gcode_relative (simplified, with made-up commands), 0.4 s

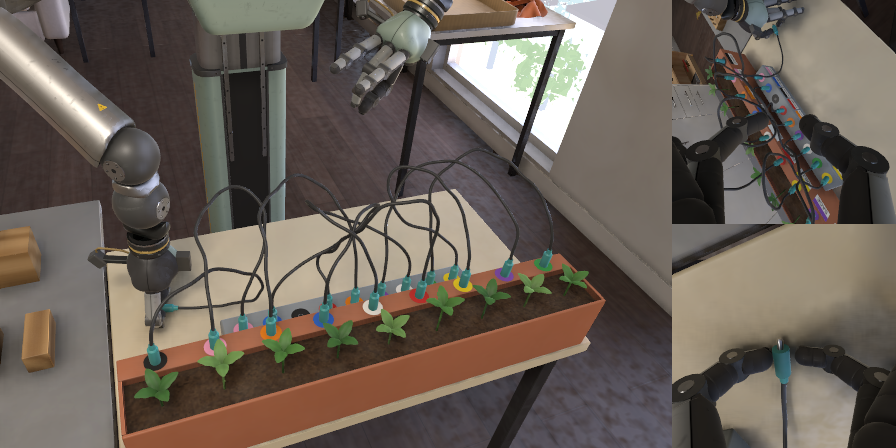R 515 -291 0, -1 -1 -100, -96 28 0, 17, tips 0 -19 129, 23 103 129, 0 16 131, -23 103 129. L 474 65 324, 18 -63 -76, -54 58 -61, 27, tips 0 23 145, 23 -103 129, 0 -22 146, -23 -98 133. Base. Camera 1162 -278 711, -70 32 -64, 36 93 7

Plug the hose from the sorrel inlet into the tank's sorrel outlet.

T1 G91 G1 X0.0 Y-0.2 Z-0.8 A0.0 B0.0 C0.0 S6.3
T1 M100 (thumb) 0.0 2.1 -0.1
T1 M100 (middle) 0.0 -5.9 0.0
T2 G91 G1 X0.0 Y0.0 Z0.0 A0.0 B0.0 C0.0 S27.2
